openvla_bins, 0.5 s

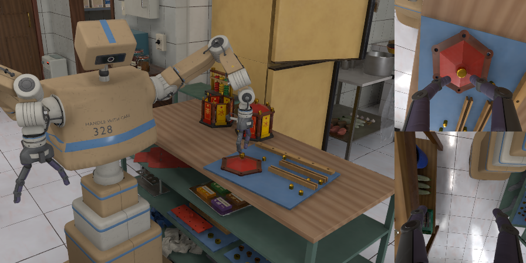R -456 170 1146, -1 92 38, 74 -25 63, 126, tips 0 -74 146, 0 74 147. L 195 71 1654, -1 92 38, 51 -32 80, 36, tips 0 27 146, 0 -26 146. Base. Camera 790, 1 -92 -38

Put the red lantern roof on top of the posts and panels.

128 128 128 128 128 128 255 128 128 128 128 128 128 127 133 132 128 128 128 73 128 128 128 128 128 128 128 128 128
